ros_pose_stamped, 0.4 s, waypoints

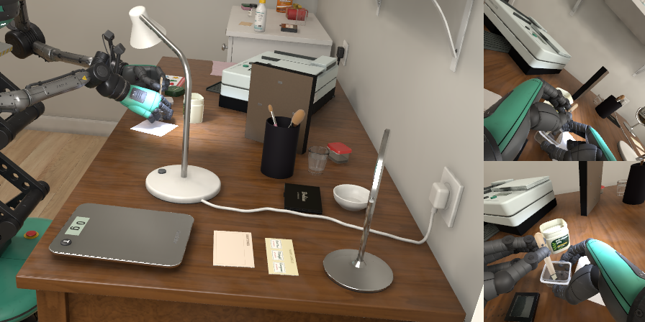R 509 47 19, 21 68 -70, 96 -28 2, 32, tips 15 21 124, 24 67 125, 7 68 125, -10 43 56, -22 42 51. L 505 69 91, 55 -82 -19, -84 -54 -6, 0, tips 15 -42 124, 23 -54 126, 6 -53 125, -11 -43 56, -22 -42 51. Base. Camera 737 -1382 529, 1 91 -41, 100 3 9
right_pose: {position: {x: 0.5087, y: 0.0465, z: 0.0186}, orientation: {x: -0.735, y: -0.559, z: -0.313, w: 0.224}}
right_gripper: {position: 0.0319}
right_thumb: {thumb_x: 0.0152, thumb_y: 0.0209, thumb_z: 0.1244}
right_index: {index_x: 0.0239, index_y: 0.0674, index_z: 0.1252}
right_middle: {middle_x: 0.0068, middle_y: 0.0684, middle_z: 0.1247}
right_ring: {ring_x: -0.0100, ring_y: 0.0429, ring_z: 0.0555}
right_little: {little_x: -0.0219, little_y: 0.0418, little_z: 0.0509}
left_pose: {position: {x: 0.5055, y: 0.0690, z: 0.0906}, orientation: {x: 0.668, y: -0.385, z: 0.571, w: 0.282}}
left_gripper: {position: 0.0000}
left_thumb: {thumb_x: 0.0153, thumb_y: -0.0420, thumb_z: 0.1243}
left_index: {index_x: 0.0228, index_y: -0.0544, index_z: 0.1257}
left_middle: {middle_x: 0.0058, middle_y: -0.0532, middle_z: 0.1247}
left_ring: {ring_x: -0.0106, ring_y: -0.0429, ring_z: 0.0562}
left_little: {little_x: -0.0220, little_y: -0.0417, little_z: 0.0506}
base: {forward: 0.0000, left: 0.0000, turn_left: 0.000}

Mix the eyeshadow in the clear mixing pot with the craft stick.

right_pose: {position: {x: 0.5090, y: 0.0465, z: 0.0185}, orientation: {x: -0.734, y: -0.559, z: -0.314, w: 0.223}}
right_gripper: {position: 0.0173}
right_thumb: {thumb_x: 0.0162, thumb_y: 0.0420, thumb_z: 0.1193}
right_index: {index_x: 0.0227, index_y: 0.0578, index_z: 0.1225}
right_middle: {middle_x: 0.0062, middle_y: 0.0587, middle_z: 0.1214}
right_ring: {ring_x: -0.0102, ring_y: 0.0423, ring_z: 0.0561}
right_little: {little_x: -0.0215, little_y: 0.0418, little_z: 0.0509}
left_pose: {position: {x: 0.5071, y: 0.0684, z: 0.0888}, orientation: {x: 0.657, y: -0.381, z: 0.583, w: 0.286}}
left_thumb: {thumb_x: 0.0143, thumb_y: -0.0590, thumb_z: 0.1173}
left_index: {index_x: 0.0212, index_y: -0.0450, index_z: 0.1221}
left_middle: {middle_x: 0.0058, middle_y: -0.0462, middle_z: 0.1217}
left_ring: {ring_x: -0.0108, ring_y: -0.0432, ring_z: 0.0561}
left_little: {little_x: -0.0217, little_y: -0.0417, little_z: 0.0506}
